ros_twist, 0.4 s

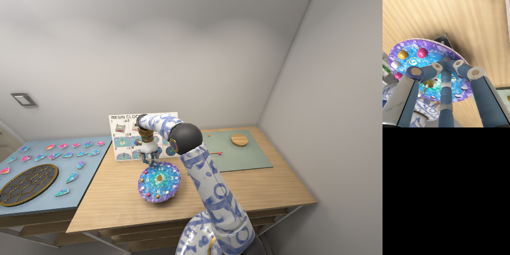R 466 315 95, -29 -1 -96, 50 -85 -14, 0, tips 0 -7 147, 6 4 147, -7 4 147. Base. Camera 25 142 705, 77 -8 -64, -10 -99 0

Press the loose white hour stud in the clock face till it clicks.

twist: {linear: {x: -0.008, y: 0.000, z: -0.024}, angular: {x: -0.10, y: 0.00, z: 0.00}}
gripper: {position: 0.000}
thumb: {thumb_x: 0.000, thumb_y: 0.007, thumb_z: -0.003}
index: {index_x: -0.009, index_y: -0.005, index_z: -0.004}
middle: {middle_x: 0.007, middle_y: -0.003, middle_z: -0.004}
cmd_vel: {linear: {x: 0.000, y: 0.000}, angular: {z: 0.000}}
